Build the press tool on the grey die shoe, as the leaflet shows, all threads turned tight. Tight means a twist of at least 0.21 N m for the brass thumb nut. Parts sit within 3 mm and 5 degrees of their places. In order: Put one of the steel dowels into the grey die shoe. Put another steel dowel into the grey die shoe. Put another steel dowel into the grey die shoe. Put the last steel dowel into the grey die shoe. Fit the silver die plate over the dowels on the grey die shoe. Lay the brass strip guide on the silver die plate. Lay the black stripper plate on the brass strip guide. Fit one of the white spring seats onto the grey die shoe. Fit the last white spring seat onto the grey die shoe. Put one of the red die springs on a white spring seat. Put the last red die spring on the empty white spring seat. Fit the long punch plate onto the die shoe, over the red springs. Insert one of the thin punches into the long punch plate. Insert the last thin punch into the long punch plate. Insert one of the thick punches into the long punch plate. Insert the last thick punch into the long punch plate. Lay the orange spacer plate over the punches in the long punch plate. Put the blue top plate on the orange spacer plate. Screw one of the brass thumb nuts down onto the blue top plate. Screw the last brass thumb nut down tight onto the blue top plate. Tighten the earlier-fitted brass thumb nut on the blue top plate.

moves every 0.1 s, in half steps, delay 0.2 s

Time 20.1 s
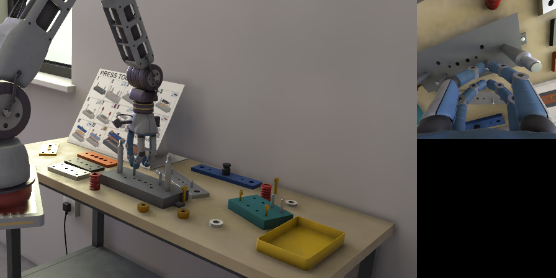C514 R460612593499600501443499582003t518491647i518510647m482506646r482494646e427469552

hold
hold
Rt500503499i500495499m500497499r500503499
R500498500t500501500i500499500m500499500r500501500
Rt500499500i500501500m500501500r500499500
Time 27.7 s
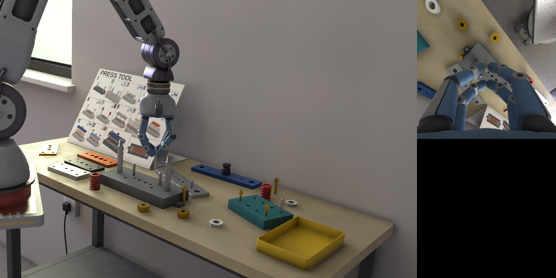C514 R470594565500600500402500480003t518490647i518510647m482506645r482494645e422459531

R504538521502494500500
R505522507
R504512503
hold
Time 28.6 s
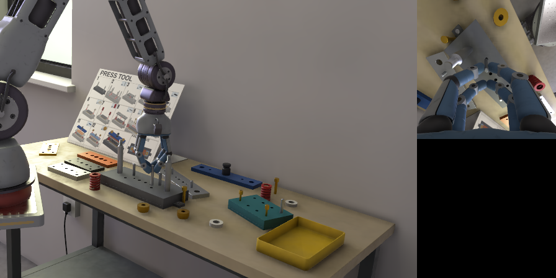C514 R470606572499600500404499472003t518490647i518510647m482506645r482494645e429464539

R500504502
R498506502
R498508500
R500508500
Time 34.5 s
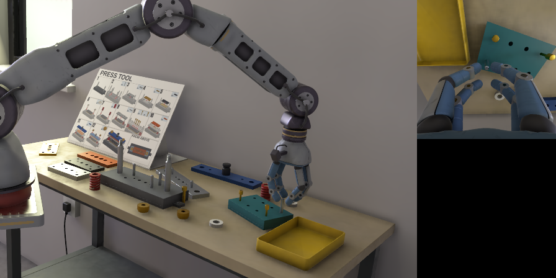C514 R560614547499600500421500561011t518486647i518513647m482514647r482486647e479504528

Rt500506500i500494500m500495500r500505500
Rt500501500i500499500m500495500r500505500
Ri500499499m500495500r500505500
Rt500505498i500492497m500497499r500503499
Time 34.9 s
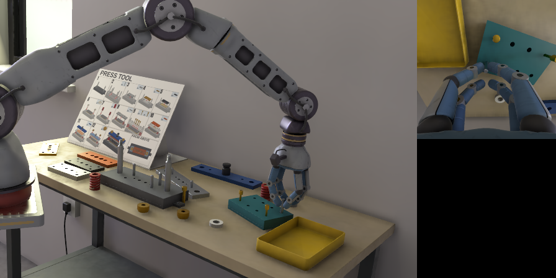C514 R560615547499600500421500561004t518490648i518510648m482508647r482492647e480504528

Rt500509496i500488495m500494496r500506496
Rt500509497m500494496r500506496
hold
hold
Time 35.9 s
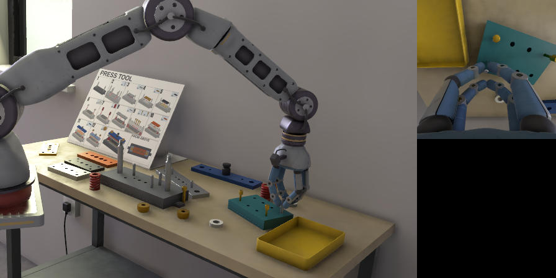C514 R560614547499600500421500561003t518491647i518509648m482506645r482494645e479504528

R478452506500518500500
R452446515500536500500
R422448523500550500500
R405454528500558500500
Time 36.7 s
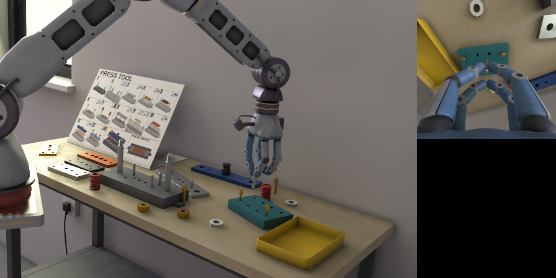C514 R534595555500600500467500594003t518491647i518509648m482506645r482494645e458480530

R394478532500560502500
R394482532500560500500
R396486530500560500500
R394490532502560502500
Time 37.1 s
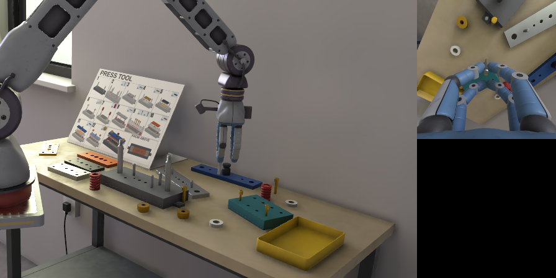C514 R512590562500600500509500600003t518491647i518509648m482506645r482494645e443469531

R394492532502560502500
R394496532502558502500
R394500532500558502500
R394506532500560502500
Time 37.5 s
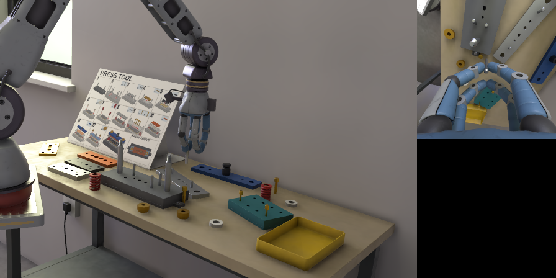C514 R490589568500600500550500587003t518491647i518509648m482506645r482494645e429462531

R394512532502560502500
R396520530502560502500
R400530529502560502500
R413550527500558502500
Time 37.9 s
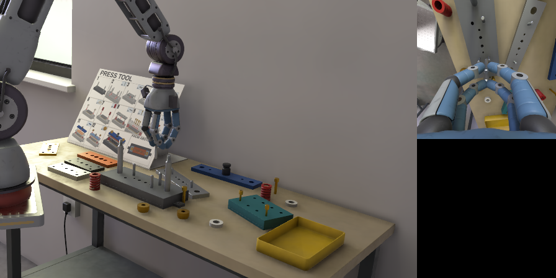C514 R470590574500600500579500562003t518491647i518509648m482506645r482494645e418459532

R428564522500554502500
R456560514502540502500
R483544505502524500500
R498526502502512500500
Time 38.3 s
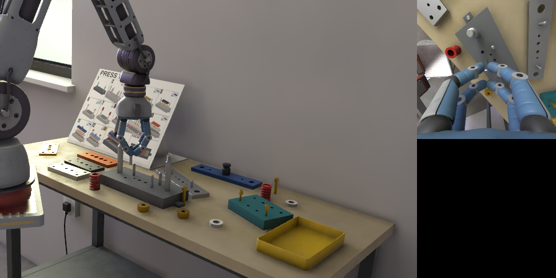C514 R453601579499600499596501526003t518491647i518509648m482506645r482494645e418460539

R500514500500506500500
R500506500
hold
hold
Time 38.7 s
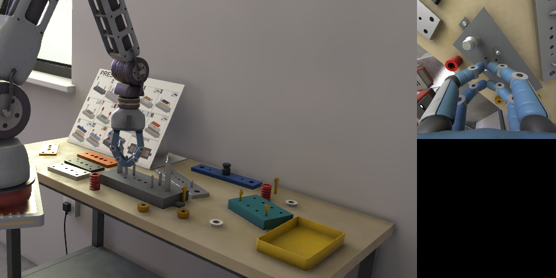C514 R452606579499600499598501518003t518491647i518509648m482506645r482494645e420462542

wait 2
R500502500
R498506500
R498508500
R500508500
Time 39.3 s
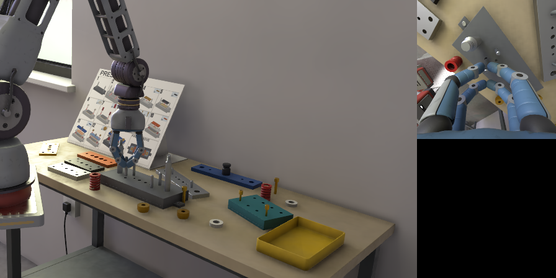C514 R452607580499600500598501518003t518491647i518509648m482506645r482494645e420462542

R500506500
R500506500
hold
hold
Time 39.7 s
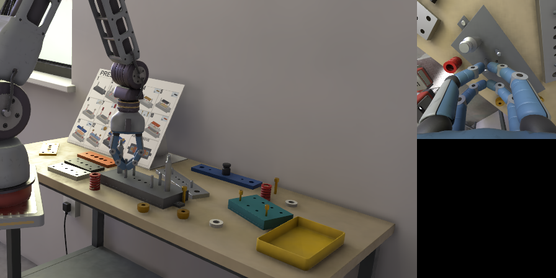C514 R451608580499600500598501518003t518491647i518509648m482506645r482494645e421463543

hold
R500514502
R500526502
R502526502
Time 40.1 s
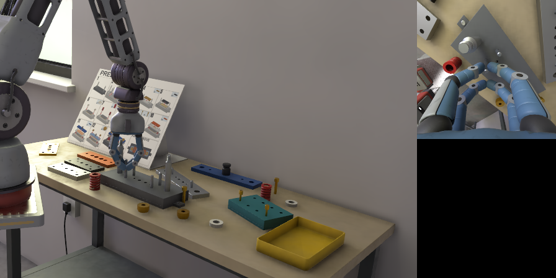C514 R451609580499600500598501518003t518491647i518509648m482506645r482494645e422463544

R500516500
hold
R500502500
hold
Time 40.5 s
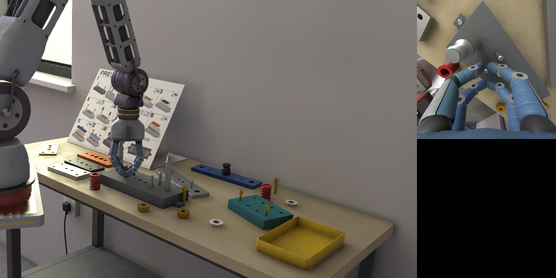C514 R451613580499600500598501518003t518491647i518509648m482506645r482494645e424465547

hold
R500498500t500506497i500492497m500496498r500504498
Rt500502499i500497499m500499499r500501499
Rt500499500i500501500m500501500r500499500
hold
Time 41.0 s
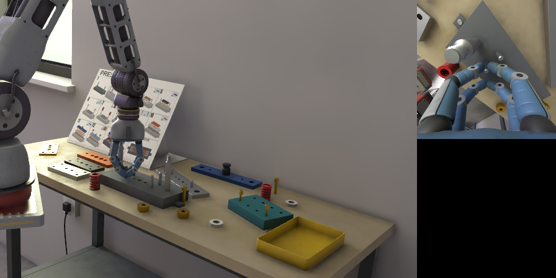C514 R452613580499600500598501518003t518490647i518510648m482506645r482494645e424465547

Rt500499500i500501500m500501500r500499500
R500496500t500499500m500501500r500499500
R500478500t500497500i500503500m500503500r500497500
R500458500t500494499i500506499m500507500r500493500
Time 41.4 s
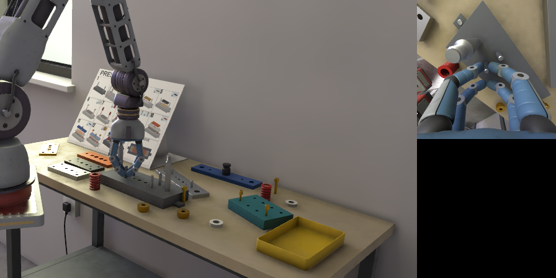C514 R452613580499600500598501518007t518489647i518512648m482508646r482492646e424465547

R500452500m500507501r500493501
R500460500m500506501r500494501
R500476500t500499500i500501500
hold
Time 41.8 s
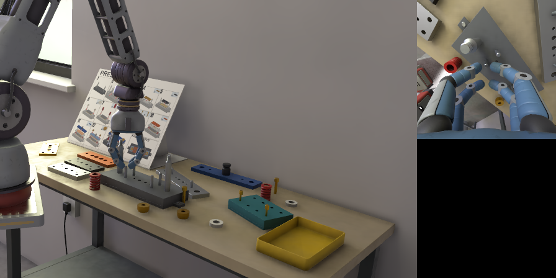C514 R452605580499600500598501518017t518483647i518516647m482514646r482486646e418461541

hold
R500500500m500501500r500499500
hold
Rt500487503i500513502m500514503r500486503
Rt500457503i500542502m500542503r500458503
Rt500435493i500569492m500565494r500435494
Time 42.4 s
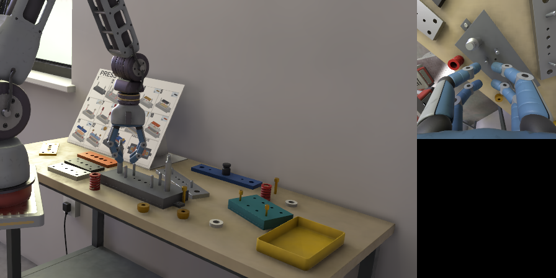C514 R452603580499600500598501518022t518481647i518518648m482518647r482482647e418461540

Rt500433479i500571481m500572480r500428480
Rt500455478i500550478m500551478r500449478
Rt500478484
Rt500494494
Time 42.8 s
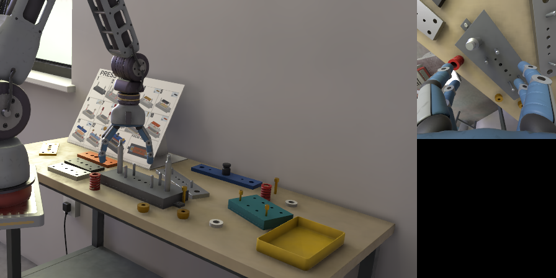C514 R452603580499600500598501518126t518407634i518593636m482593636r482407636e418461540

Rt500495495
hold
Rt500497496
R498498500t500505504i500498501m500498501r500501501
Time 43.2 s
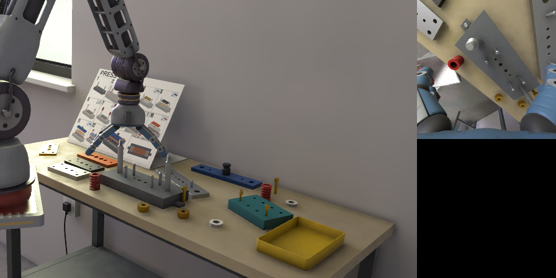C514 R452603580499600500598501518126t518402629i518602629m482602629r482398629e418461540

R493484494500506500500t500509507i500494503m500494503r500506503
R481468492500512500500t500512510i500491505m500491505r500510505
R456458493500520500500t500511509i500490506m500490506r500512507
R433458501500526500500t500503503i500490507m500490507r500510507
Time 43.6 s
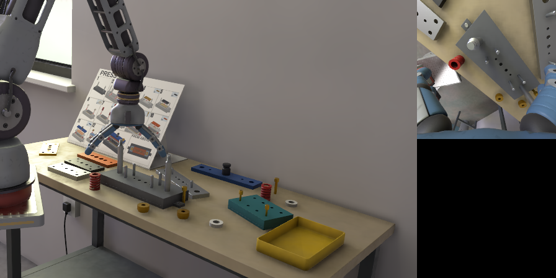C514 R450600579499600500599501514126t518409635i518595633m482595633r482404633e415459537

R414474513500532500500t500503502i500495504m500495504r500505504
R407494528500532502500t500502502i500495504m500495504r500504504
R407514538500532502500t500502502i500497502m500497502r500503502
R408526541502532502500t500509504i500486506m500486506r500514506
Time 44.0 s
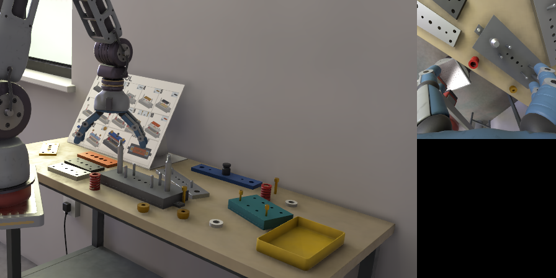C514 R436594581500600500600500495126t518414639i518588638m482588638r482413638e404456532

R413538546502534502500t500501500i500497501m500497501r500504502
R419544549502534502500t500499499i500501500m500501500r500499500
R426554552500532502500i500505498m500505498r500495498
R436560552500532502500
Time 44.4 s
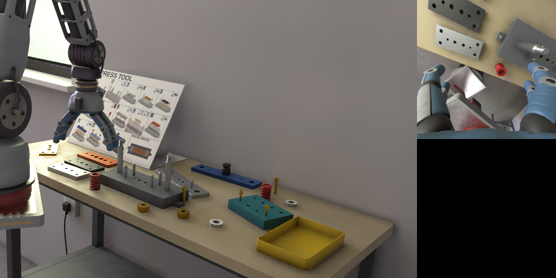C514 R417600590500600500596500471126t518419642i518580642m482580642r482420642e400458542

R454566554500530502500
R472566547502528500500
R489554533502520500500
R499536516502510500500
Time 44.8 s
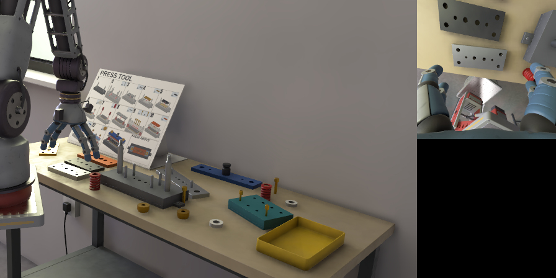C514 R405613601500600499587500451126t518416640i518584641m482584641r482416641e399466560

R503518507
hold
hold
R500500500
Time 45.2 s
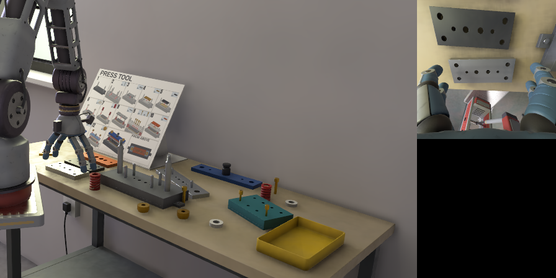C514 R405619604500600500583500445126t518416640i518584640m482584641r482416641e399469565

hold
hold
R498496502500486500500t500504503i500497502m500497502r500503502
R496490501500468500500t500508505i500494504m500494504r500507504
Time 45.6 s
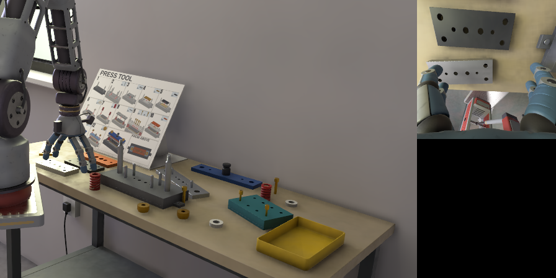C514 R405619604500600500584500446126t518416640i518584641m482584641r482416641e399469565

R491486504500448500500t500511506i500491506m500491506r500510506
R486486507500434500500t500511504i500489505m500489505r500511505
R482488511500426500500t500508502i500488503m500488503r500511503
R482490511500424500500t500505500i500488501m500488501r500511501
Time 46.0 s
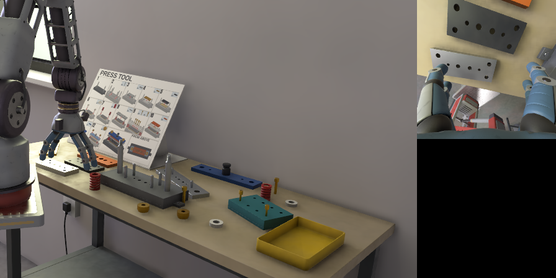C514 R402617605500600500599500483126t518428647i518574646m482574646r482427646e398468564

R479492512500422500500i500490500m500490500r500511500
R479494514500422500500t500503500i500490500m500490500r500510500
R479496512500426500500t500505500i500490500m500490500r500510500
R484500507500448500500t500508500i500489500m500489500r500511500
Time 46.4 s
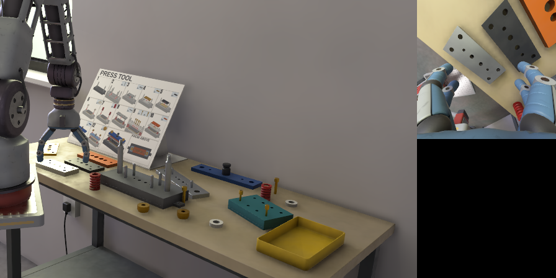C514 R398615608500600500592500538111t518433647i518560647m482560647r482440647e395468563

R493500503500476500500t500510500i500489500m500489500r500511500
Rt500510500i500496500m500496500r500504500
R500500500t500509500i500495500m500496500r500504500
Rt500509500m500497500r500503500
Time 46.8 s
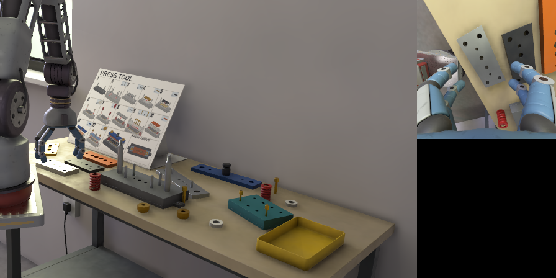C514 R397615608500600500584500554091t518443647i518550647m482550647r482450647e394468564

Rt500500501i500494500m500494500r500505500
Rt500511500i500477498m500477498r500523498
Rt500500499i500499500m500499500r500500499
R502500500t500503499i500504500m500504500r500496500
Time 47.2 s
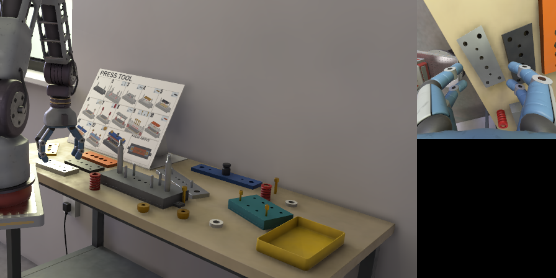C514 R397615608500600500584501554068t518453647i518537646m482538646r482462647e394468564

R507500497500502500500 B500500503
R515500495500504500500i500506500 B499499507
R524500493500506500500 B498499511
R531500488500506500500 B497499515
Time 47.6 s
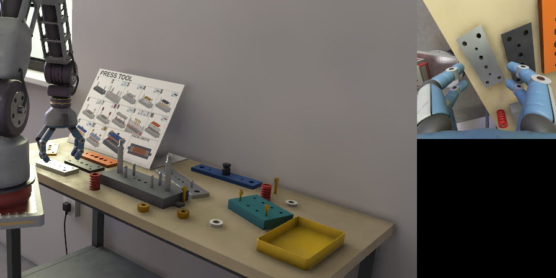C514 R397615608500600500585501553077t518453647i518546647m482546647r482454647e394468564

R535500487500506500500 B497498518
R540500484500508500500 B496498520
R540500486500508500500 B496498520
R535500487500506500500 B497498518
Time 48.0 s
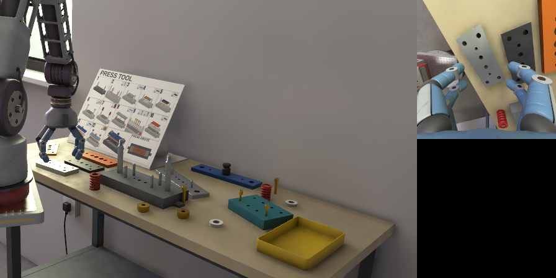C514 R397615608499600500585501553078t518453647i518547647m482546647r482454647e393467565

R531500490500506500500 B498499514
R520500494 B498500511
R511500496500502498500
hold
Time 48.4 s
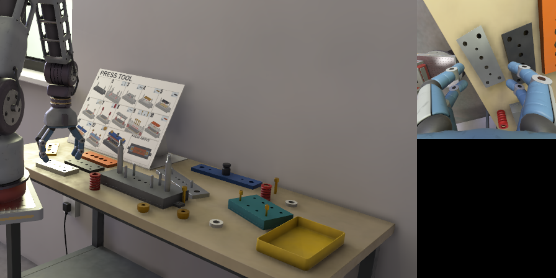C514 R396615609499600500584501554078t518453647i518547647m482546647r482454647e392467566

hold
hold
R495500503500486500500
R491500506500468500500
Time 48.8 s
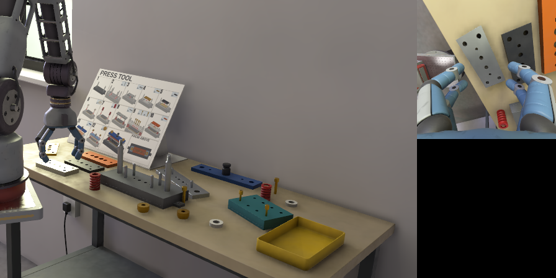C514 R397615608500600500584500554078t518453647i518547647m482546647r482454647e392467566

R484504507500450500500
R482508509500444500500
R486514507500454500500
R493518505500472500500
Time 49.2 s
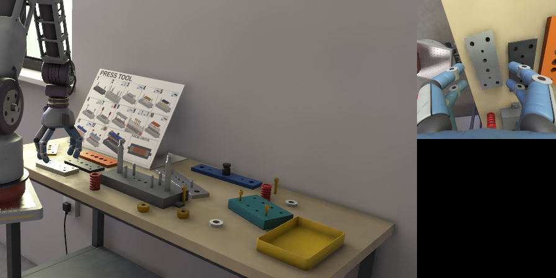C514 R393616610500600500561500580078t518453647i518547647m482546647r482454647e390468567

R498512502500488500500
hold
R500500500
hold
